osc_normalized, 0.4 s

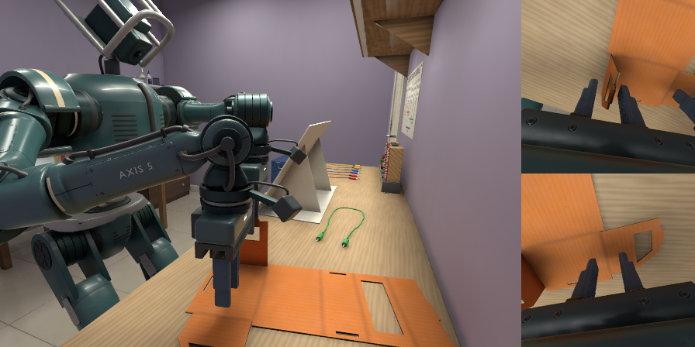R 538 -273 57, 0 -1 -100, 23 -97 0, 32. L 503 -122 91, 0 0 -100, 23 -97 0, 32. Base. Camera 719 -582 303, -39 90 -22, 92 40 2

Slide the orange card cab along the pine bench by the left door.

[0.000, 0.000, 0.000, 0.000, 0.000, 0.000, 0.42, 0.004, 0.001, 0.000, 0.003, 0.003, 0.000, 1.00, 0.000, 0.000, 0.000]
